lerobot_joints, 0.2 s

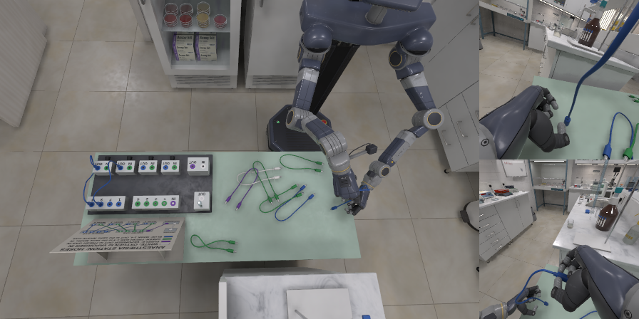R joints 11 79 -15 56 43 -88 25, 689 -110 1101, -1 56 -83, 100 2 0, 2, tips 18 34 106, 18 57 108, 7 45 63, -10 43 56, -22 42 51. L joints 20 67 -103 56 22 -5 123, 681 -23 796, 17 -80 -57, -98 -19 -2, 17, tips 17 -25 107, 17 -69 108, 6 -44 74, -10 -40 66, -22 -39 59. Torso joints 509. Base. Camera 897 -564 1963, -36 4 -93, 1 100 4
{"right_j1.pos": 10.5, "right_j2.pos": 78.5, "right_j3.pos": -14.7, "right_j4.pos": 55.5, "right_j5.pos": 43.0, "right_j6.pos": -87.8, "right_j7.pos": 25.2, "right_grip.pos": 2, "right_thumb_x.pos": 17.7, "right_thumb_y.pos": 33.8, "right_thumb_z.pos": 106.1, "right_index_x.pos": 18.4, "right_index_y.pos": 57.1, "right_index_z.pos": 107.8, "right_middle_x.pos": 6.5, "right_middle_y.pos": 45.1, "right_middle_z.pos": 62.8, "right_ring_x.pos": -10.3, "right_ring_y.pos": 43.2, "right_ring_z.pos": 55.5, "right_little_x.pos": -22.2, "right_little_y.pos": 42.3, "right_little_z.pos": 50.5, "left_j1.pos": 20.4, "left_j2.pos": 66.9, "left_j3.pos": -103.3, "left_j4.pos": 55.8, "left_j5.pos": 21.7, "left_j6.pos": -5.2, "left_j7.pos": 123.3, "left_grip.pos": 17, "left_thumb_x.pos": 16.9, "left_thumb_y.pos": -24.9, "left_thumb_z.pos": 106.6, "left_index_x.pos": 16.9, "left_index_y.pos": -69.2, "left_index_z.pos": 107.7, "left_middle_x.pos": 6.4, "left_middle_y.pos": -43.8, "left_middle_z.pos": 74.0, "left_ring_x.pos": -9.9, "left_ring_y.pos": -40.4, "left_ring_z.pos": 66.1, "left_little_x.pos": -21.6, "left_little_y.pos": -39.4, "left_little_z.pos": 59.1, "t1.pos": 509.2, "forward.pos": 0.0, "left.pos": 0.0, "turn_left.pos": 0.0}

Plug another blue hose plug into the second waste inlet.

{"right_j1.pos": 10.6, "right_j2.pos": 78.5, "right_j3.pos": -14.7, "right_j4.pos": 55.5, "right_j5.pos": 43.0, "right_j6.pos": -87.9, "right_j7.pos": 25.2, "right_grip.pos": 0, "right_thumb_x.pos": 18.2, "right_thumb_y.pos": 40.6, "right_thumb_z.pos": 102.4, "right_index_x.pos": 20.4, "right_index_y.pos": 48.9, "right_index_z.pos": 103.8, "right_middle_x.pos": 6.6, "right_middle_y.pos": 45.1, "right_middle_z.pos": 62.9, "right_ring_x.pos": -10.6, "right_ring_y.pos": 42.5, "right_ring_z.pos": 55.9, "right_little_x.pos": -21.9, "right_little_y.pos": 42.4, "right_little_z.pos": 50.7, "left_j1.pos": 17.1, "left_j2.pos": 66.5, "left_j3.pos": -106.5, "left_j4.pos": 46.0, "left_j5.pos": 23.1, "left_j6.pos": 9.0, "left_j7.pos": 123.6, "left_grip.pos": 17, "left_thumb_x.pos": 16.6, "left_thumb_y.pos": -24.9, "left_thumb_z.pos": 106.6, "left_index_x.pos": 16.7, "left_index_y.pos": -69.3, "left_index_z.pos": 107.7, "left_middle_x.pos": 6.4, "left_middle_y.pos": -44.0, "left_middle_z.pos": 73.6, "left_ring_x.pos": -9.8, "left_ring_y.pos": -39.9, "left_ring_z.pos": 65.6, "left_little_x.pos": -21.4, "left_little_y.pos": -39.3, "left_little_z.pos": 58.8, "t1.pos": 509.1, "forward.pos": 0.0, "left.pos": -0.2, "turn_left.pos": 0.0}
